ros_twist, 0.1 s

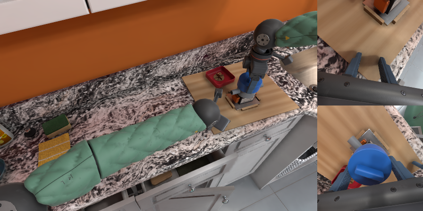R 475 -641 1026, 0 0 -100, -51 86 0, 83. L 491 -468 937, 0 -58 -82, -100 0 0, 41. Camera 331 -14 1584, 46 -43 -77, -73 -68 -6

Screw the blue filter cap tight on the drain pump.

right_twist: {linear: {x: -0.005, y: -0.005, z: -0.001}, angular: {x: 0.00, y: 0.00, z: 0.00}}
right_gripper: {position: 0.110}
left_twist: {linear: {x: -0.005, y: -0.002, z: 0.001}, angular: {x: 0.00, y: 0.00, z: 0.00}}
left_gripper: {position: 0.041}
